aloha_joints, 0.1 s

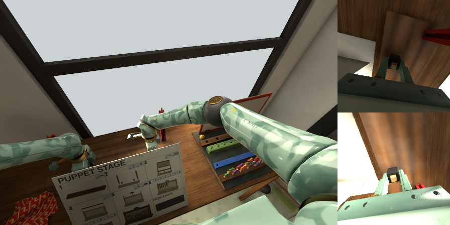R joints 74 8 -113 64 -116 71 -49, 471 -50 68, 0 0 -100, 100 1 0, 29. L joints 82 33 -125 79 104 -57 -24, 466 243 68, 0 0 -100, 100 2 0, 29. Torso joints 486. Base. Camera 105 -25 688, 69 -22 -69, -31 -95 0
[1.438, 0.569, -2.181, 1.381, 1.813, -1.000, -0.419, 0.26, 1.295, 0.132, -1.964, 1.115, -2.018, 1.235, -0.852, 0.26, 0.486, 0.000, 0.000, 0.000]

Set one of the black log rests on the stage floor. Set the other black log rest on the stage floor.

[1.426, 0.564, -2.178, 1.366, 1.809, -0.993, -0.426, 0.00, 1.287, 0.128, -1.969, 1.112, -2.028, 1.224, -0.839, 0.00, 0.486, 0.000, 0.000, 0.000]
